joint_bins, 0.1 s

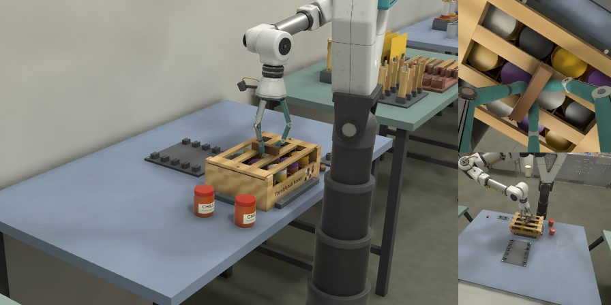R joints 52 67 -82 131 -117 74 -12, 277 -188 113, 0 10 -100, -22 -97 -10, 25, tips 0 -18 201, 17 9 199, -18 8 199. Torso joints 482. Base. Camera -261 1488 800, 34 -87 -37, -93 -37 3

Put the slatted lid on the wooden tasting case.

128 128 128 128 128 128 128 15 128 128 128 128 128 128 128 128 128 128 128 128 128
